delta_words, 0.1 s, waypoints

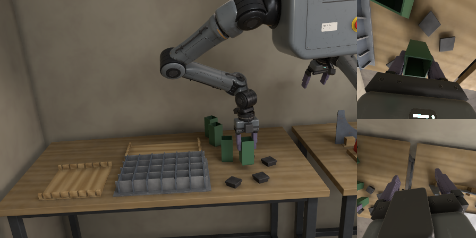R 607 452 1600, -11 90 42, 95 -2 30, 94. L 239 630 1335, 0 100 0, 100 0 9, 55. Base. Camera 742, -3 34 94, 100 8 0

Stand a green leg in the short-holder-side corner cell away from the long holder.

R down 1 tipaway 0 L left 91 up 28 near 17 tipaway 0 close 10 B500500500
